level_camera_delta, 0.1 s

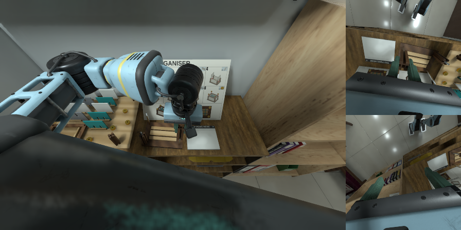R 366 183 57, 0 100 0, -97 0 26, 110. L 30 386 220, 0 100 0, -100 0 9, 22. Base. Head 15 53. Camera 543, 0 80 60, 100 0 0

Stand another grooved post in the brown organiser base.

R500500500 L499530500500500500479 B500500500
